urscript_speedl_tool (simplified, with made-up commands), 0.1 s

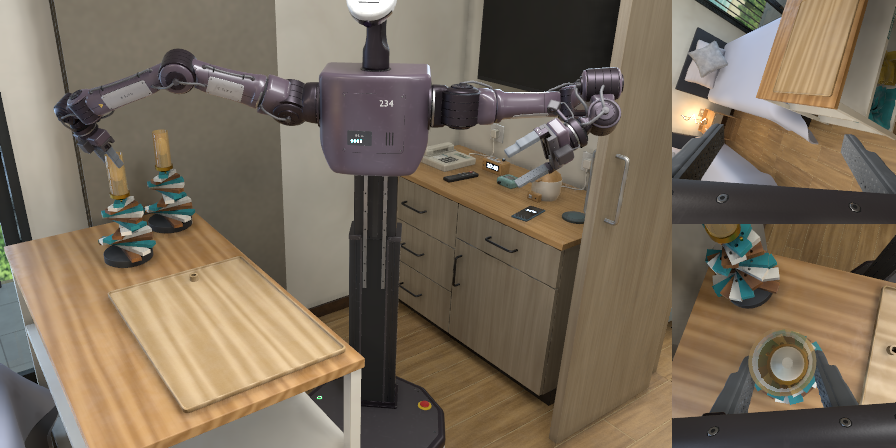R -667 628 1856, 32 87 38, 80 -3 -60, 51. L 394 478 1363, -86 50 -10, 39 77 51, 110. Base. Camera 951, 0 41 91, 100 0 0

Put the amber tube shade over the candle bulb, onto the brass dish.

right: speedl(in_tool([-0.001, 0.013, 0.012, 0.08, 0.04, 0.05]), a=5)
right: rq_move(144)
left: speedl(in_tool([0.000, 0.000, 0.000, 0.00, 0.00, 0.00]), a=5)
left: rq_move(0)
set_base([0.000, 0.000, 0.00])
